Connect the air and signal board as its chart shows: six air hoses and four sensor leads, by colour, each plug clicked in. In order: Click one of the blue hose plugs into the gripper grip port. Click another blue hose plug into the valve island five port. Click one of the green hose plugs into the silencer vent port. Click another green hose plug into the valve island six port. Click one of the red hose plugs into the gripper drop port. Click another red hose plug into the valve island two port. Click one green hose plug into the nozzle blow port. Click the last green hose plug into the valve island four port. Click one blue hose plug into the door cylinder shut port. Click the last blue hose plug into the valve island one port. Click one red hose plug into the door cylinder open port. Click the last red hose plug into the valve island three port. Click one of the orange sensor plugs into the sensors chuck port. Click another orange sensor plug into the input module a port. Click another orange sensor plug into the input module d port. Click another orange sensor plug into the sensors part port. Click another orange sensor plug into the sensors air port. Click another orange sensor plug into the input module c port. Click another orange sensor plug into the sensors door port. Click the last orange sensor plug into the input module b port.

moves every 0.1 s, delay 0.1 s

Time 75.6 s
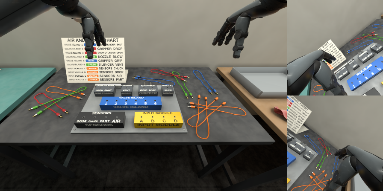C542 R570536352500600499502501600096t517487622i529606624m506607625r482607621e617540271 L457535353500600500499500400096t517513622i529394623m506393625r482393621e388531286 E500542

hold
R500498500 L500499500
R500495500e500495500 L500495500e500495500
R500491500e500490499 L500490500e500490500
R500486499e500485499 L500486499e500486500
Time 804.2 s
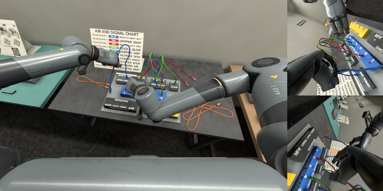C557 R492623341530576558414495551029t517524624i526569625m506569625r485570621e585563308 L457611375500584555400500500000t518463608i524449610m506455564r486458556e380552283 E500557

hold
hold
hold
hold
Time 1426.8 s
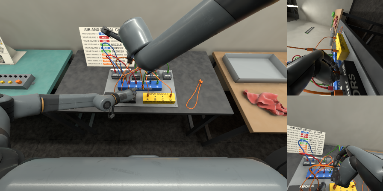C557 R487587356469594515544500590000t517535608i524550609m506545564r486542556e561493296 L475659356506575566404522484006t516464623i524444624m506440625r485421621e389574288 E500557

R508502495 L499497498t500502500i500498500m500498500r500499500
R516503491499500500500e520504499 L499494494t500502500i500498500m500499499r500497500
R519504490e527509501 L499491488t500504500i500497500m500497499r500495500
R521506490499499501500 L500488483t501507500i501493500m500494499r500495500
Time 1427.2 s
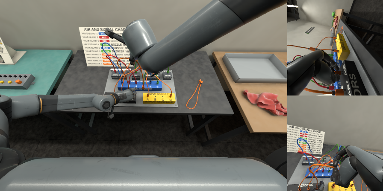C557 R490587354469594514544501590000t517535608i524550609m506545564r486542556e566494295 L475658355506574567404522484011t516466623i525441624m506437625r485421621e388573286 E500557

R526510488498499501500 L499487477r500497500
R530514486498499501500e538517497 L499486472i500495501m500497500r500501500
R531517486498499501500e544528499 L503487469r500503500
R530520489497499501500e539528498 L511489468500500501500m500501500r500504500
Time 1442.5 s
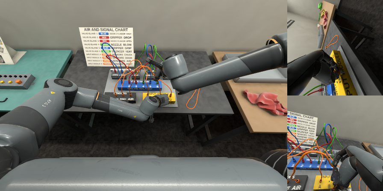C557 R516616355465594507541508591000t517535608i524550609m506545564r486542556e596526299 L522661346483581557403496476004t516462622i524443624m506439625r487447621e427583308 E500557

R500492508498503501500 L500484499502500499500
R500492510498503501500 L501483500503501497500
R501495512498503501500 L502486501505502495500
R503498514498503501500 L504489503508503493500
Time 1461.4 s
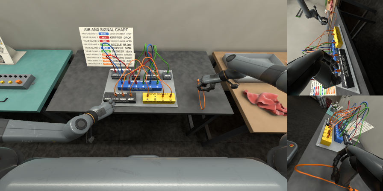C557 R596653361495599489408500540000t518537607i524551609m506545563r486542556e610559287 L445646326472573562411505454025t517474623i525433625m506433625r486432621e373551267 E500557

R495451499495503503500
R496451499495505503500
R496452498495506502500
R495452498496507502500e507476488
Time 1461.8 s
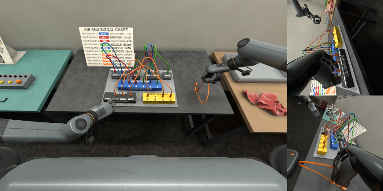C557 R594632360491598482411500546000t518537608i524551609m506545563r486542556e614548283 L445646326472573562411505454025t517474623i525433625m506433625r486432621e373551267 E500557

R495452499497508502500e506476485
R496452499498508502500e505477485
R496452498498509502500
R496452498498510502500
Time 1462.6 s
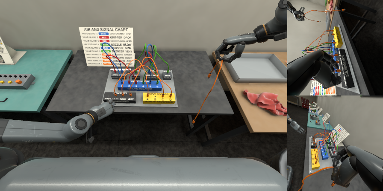C557 R590589359480596479426500568000t518537608i524551609m506545563r486542556e619531268 L445646326472573562411505454025t517474623i525433625m506433625r486432621e373551268 E500557

R496452498498509502500
R497457498498508502500
R497462498499508502500
R497468499499507501500
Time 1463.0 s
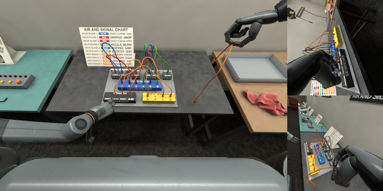C557 R588569358475595480436500577000t517537608i524551609m506545563r486542556e620526263 L445646326472573562411505454025t517474623i525433625m506433625r486432621e373551268 E500557

R498474499499505501500
R498480499499503501500
R499486500499503501500e498493498
R500492500e499496499
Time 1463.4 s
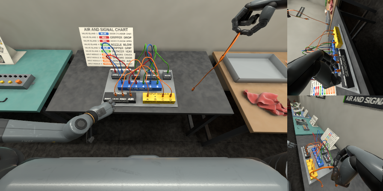C557 R587559358472594480442500582000t517537608i524551609m506545563r486542556e619525261 L445646326472573562411505454025t517474623i525433625m506433625r486432621e373551267 E500557

Re500499499
hold
hold
hold
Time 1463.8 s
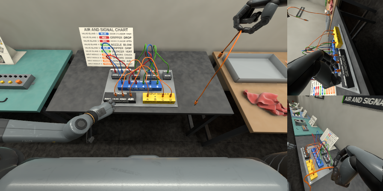C557 R587558358472594480443500582000t517537608i524551609m506545563r486542556e619523261 L445646326472573562411505454025t517474623i525433625m506433625r486432621e373551267 E500557

hold
hold
R499500499
hold
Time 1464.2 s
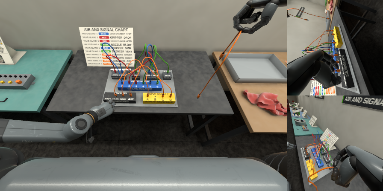C557 R587558358472594480443500582000t517537608i524551609m506545563r486542556e619523261 L445646326472573562411505454025t517474623i525433625m506433625r486432621e373551268 E500557

hold
hold
hold
hold
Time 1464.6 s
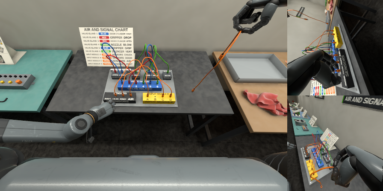C557 R587558358472594480443500582000t517537608i524551609m506545563r486542556e619523260 L445646326472573562411505454025t517474623i525433625m506433625r486432621e373551267 E500557

hold
hold
hold
hold
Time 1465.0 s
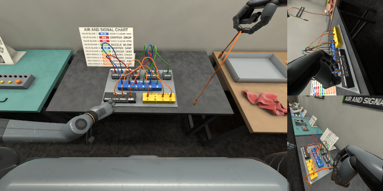C557 R587558358472594480443500582000t517537608i524551609m506545563r486542556e619523260 L445646326472573562411505454025t517474623i525433625m506433625r486432621e373551267 E500557

hold
hold
hold
hold
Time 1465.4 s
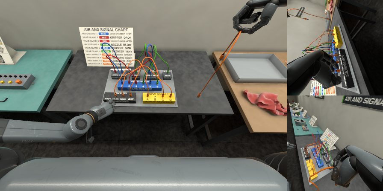C557 R587558358472594480443500582000t517537608i524551609m506545563r486542556e619523260 L445646326472573562411505454025t517474623i525433625m506433625r486432621e373551267 E500557

hold
hold
hold
hold
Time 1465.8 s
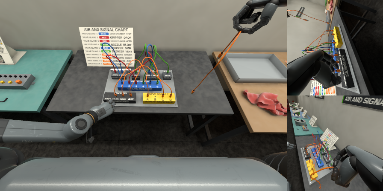C557 R587558358472594480443500582000t517537608i524551609m506545563r486542556e619523260 L445646326472573562411505454025t517474623i525433625m506433625r486432621e373551267 E500557

hold
hold
hold
hold
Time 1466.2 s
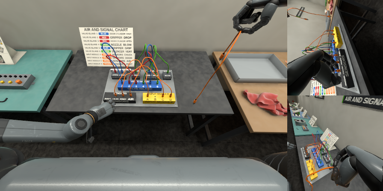C557 R587558358472594480443500582000t517537608i524551609m506545563r486542556e619523261 L445646326472573562411505454025t517474623i525433625m506433625r486432621e373551267 E500557

hold
hold
hold
hold
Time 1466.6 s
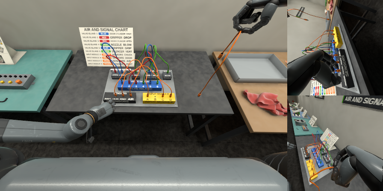C557 R587558358472594480443500582000t517537608i524551609m506545563r486542556e619523260 L445646326472573562411505454025t517474623i525433625m506433625r486432621e373551267 E500557

hold
hold
hold
hold
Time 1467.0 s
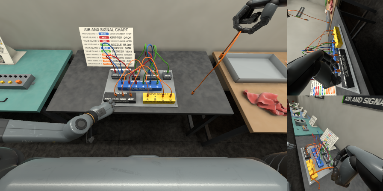C557 R587558358472594480443500582000t517537608i524551609m506545563r486542556e619523260 L445646326472573562411505454025t517474623i525433625m506433625r486432621e373551267 E500557

hold
hold
hold
hold
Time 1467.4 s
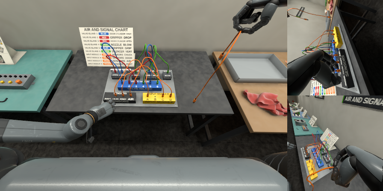C557 R587558358472594480443500582000t517537608i524551609m506545563r486542556e619523261 L445646326472573562411505454025t517474623i525433625m506433625r486432621e373551267 E500557

hold
hold
hold
hold
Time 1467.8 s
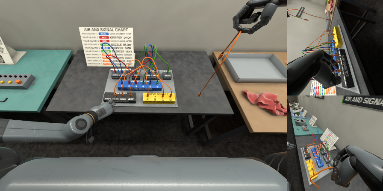C557 R587558358472594480443500582000t517537608i524551609m506545563r486542556e619523260 L445646326472573562411505454025t517474623i525433625m506433625r486432621e373551267 E500557

hold
hold
hold
hold
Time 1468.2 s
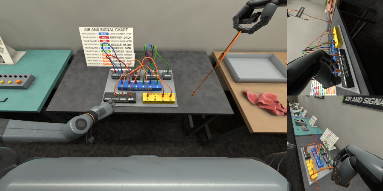C557 R587558358472594480443500582000t517537608i524551609m506545563r486542556e619523261 L445646326472573562411505454025t517474623i525433625m506433625r486432621e373551267 E500557

hold
hold
hold
hold
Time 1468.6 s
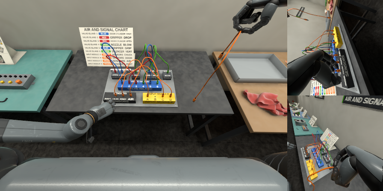C557 R587558358472594480443500582000t517537608i524551609m506545563r486542556e619523261 L445646326472573562411505454025t517474623i525433625m506433625r486432621e373551267 E500557

hold
hold
hold
hold
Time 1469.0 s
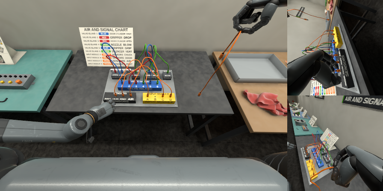C557 R587558358472594480443500582000t517537608i524551609m506545563r486542556e619523260 L445646326472573562411505454025t517474623i525433625m506433625r486432621e373551267 E500557

hold
hold
hold
hold
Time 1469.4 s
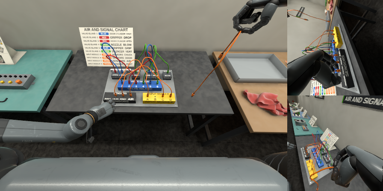C557 R587558358472594480443500582000t517537608i524551609m506545563r486542556e619523261 L445646326472573562411505454025t517474623i525433625m506433625r486432621e373551267 E500557

hold
hold
hold
hold
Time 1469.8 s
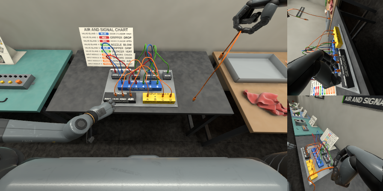C557 R587558358472594480443500582000t517537608i524551609m506545563r486542556e619523261 L445646326472573562411505454025t517474623i525433625m506433625r486432621e373551267 E500557

hold
hold
hold
hold
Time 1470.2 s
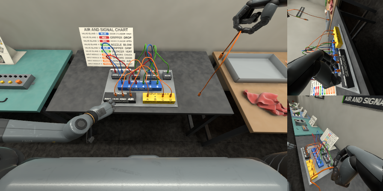C557 R587558358472594480443500582000t517537608i524551609m506545563r486542556e619523260 L445646326472573562411505454025t517474623i525433625m506433625r486432621e373551267 E500557

hold
hold
hold
hold
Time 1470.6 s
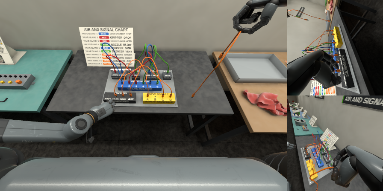C557 R587558358472594480443500582000t517537608i524551609m506545563r486542556e619523261 L445646326472573562411505454025t517474623i525433625m506433625r486432621e373551267 E500557

hold
hold
hold
hold
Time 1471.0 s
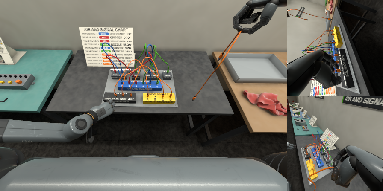C557 R587558358472594480443500582000t517537608i524551609m506545563r486542556e619523261 L445646326472573562411505454025t517474623i525433625m506433625r486432621e373551267 E500557

hold
hold
hold
hold
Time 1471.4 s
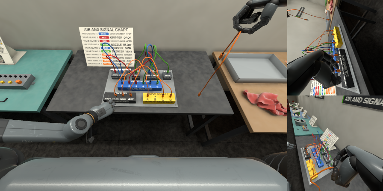C557 R587558358472594480443500582000t517537608i524551609m506545563r486542556e619523261 L445646326472573562411505454025t517474623i525433625m506433625r486432621e373551267 E500557

hold
hold
hold
hold
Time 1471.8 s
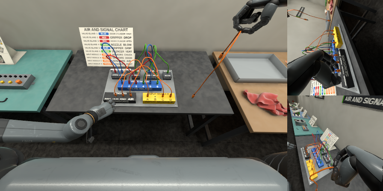C557 R587558358472594480443500582000t517537608i524551609m506545563r486542556e619523261 L445646326472573562411505454025t517474623i525433625m506433625r486432621e373551267 E500557

hold
hold
hold
hold
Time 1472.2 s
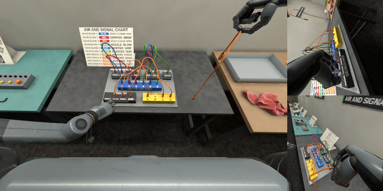C557 R587558358472594480443500582000t517537608i524551609m506545563r486542556e619523261 L445646326472573562411505454025t517474623i525433625m506433625r486432621e373551267 E500557

hold
hold
hold
hold
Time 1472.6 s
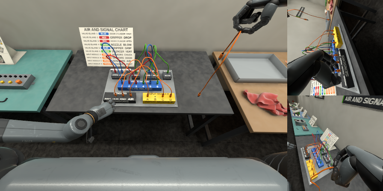C557 R587558358472594480443500582000t517537608i524551609m506545563r486542556e619523261 L445646326472573562411505454025t517474623i525433625m506433625r486432621e373551267 E500557

hold
hold
hold
hold
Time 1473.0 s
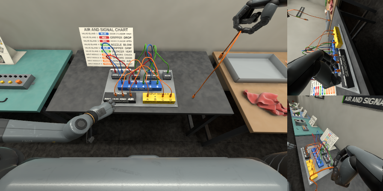C557 R587558358472594480443500582000t517537608i524551609m506545563r486542556e619523261 L445646326472573562411505454025t517474623i525433625m506433625r486432621e373551267 E500557

hold
hold
hold
hold
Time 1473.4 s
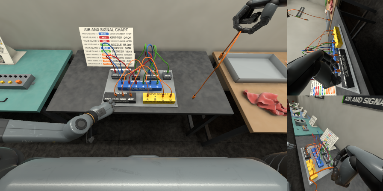C557 R587558358472594480443500582000t517537608i524551609m506545563r486542556e619523261 L445646326472573562411505454025t517474623i525433625m506433625r486432621e373551267 E500557

hold
hold
hold
hold
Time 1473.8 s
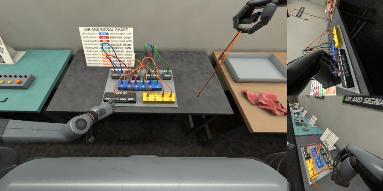C557 R587558358472594480443500582000t517537608i524551609m506545563r486542556e619523261 L445646326472573562411505454025t517474623i525433625m506433625r486432621e373551267 E500557

hold
hold
hold
hold
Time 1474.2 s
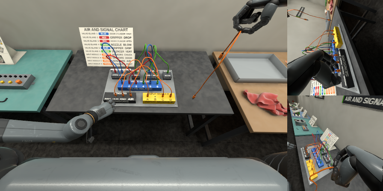C557 R587558358472594480443500582000t517537608i524551609m506545563r486542556e619523261 L445646326472573562411505454025t517474623i525433625m506433625r486432621e373551267 E500557

hold
hold
hold
hold
